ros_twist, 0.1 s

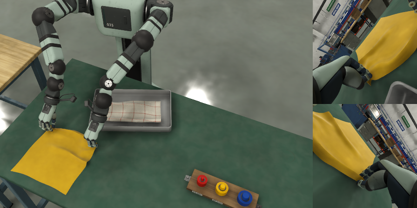R 670 -148 14, 11 -2 -99, 98 -18 11, 7, tips 13 28 105, 17 48 106, 3 48 106, -11 48 102. L 709 55 17, 10 -3 -99, -98 19 -11, 0, tips 11 -36 100, 17 -33 102, 3 -41 105, -11 -38 103. Base. Camera 1354 482 1159, -62 -14 -77, -23 97 0

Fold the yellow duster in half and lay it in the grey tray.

right_twist: {linear: {x: -0.007, y: 0.003, z: 0.001}, angular: {x: 0.00, y: 0.06, z: 0.00}}
right_gripper: {position: 0.001}
right_thumb: {thumb_x: -0.002, thumb_y: 0.023, thumb_z: -0.006}
right_index: {index_x: 0.000, index_y: -0.022, index_z: 0.002}
right_middle: {middle_x: 0.000, middle_y: -0.019, middle_z: 0.001}
right_ring: {ring_x: 0.000, ring_y: -0.017, ring_z: 0.001}
left_twist: {linear: {x: -0.014, y: 0.001, z: -0.001}, angular: {x: 0.02, y: 0.06, z: 0.01}}
left_gripper: {position: 0.000}
left_thumb: {thumb_x: 0.004, thumb_y: -0.025, thumb_z: -0.010}
left_index: {index_x: 0.000, index_y: 0.000, index_z: 0.000}
left_middle: {middle_x: 0.000, middle_y: 0.000, middle_z: 0.000}
left_ring: {ring_x: 0.000, ring_y: 0.000, ring_z: 0.000}
cmd_vel: {linear: {x: 0.000, y: 0.000}, angular: {z: 0.00}}
